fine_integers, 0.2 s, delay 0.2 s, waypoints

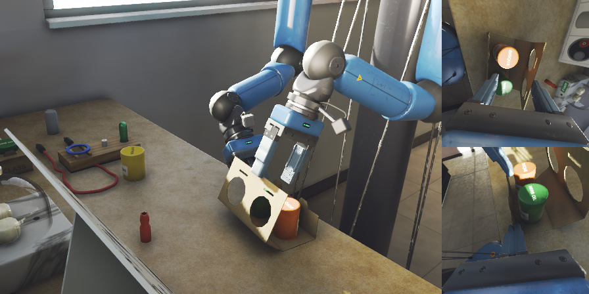R 406 68 20, 7 78 -62, 100 -9 0, 0. L 458 149 114, 42 -4 -91, 90 -8 42, 70. Base. Camera 961 672 499, -53 -74 -42, -82 58 2
40602,6844,2025,-17712,-16124,-8619,48,45782,14930,11424,20600,18871,4120,7017,0,0,0

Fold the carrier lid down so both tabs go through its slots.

40605,6847,1962,-17713,-16093,-8606,0,41246,15327,11016,22143,20332,1645,7004,16,24,1
